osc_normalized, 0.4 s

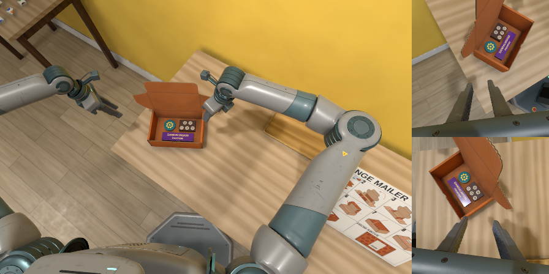R 604 -125 221, 9 24 -97, 74 -67 -9, 58. L 605 267 206, 10 -30 -95, -78 -61 11, 35. Base. Camera 182 -162 1042, 37 6 -93, 7 -100 -4

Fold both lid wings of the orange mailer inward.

[0.196, -0.206, 0.070, 0.186, -0.186, 0.848, 0.31, 0.173, -0.036, 0.127, -0.106, -0.171, -0.760, 0.46, 0.000, 0.000, 0.000]
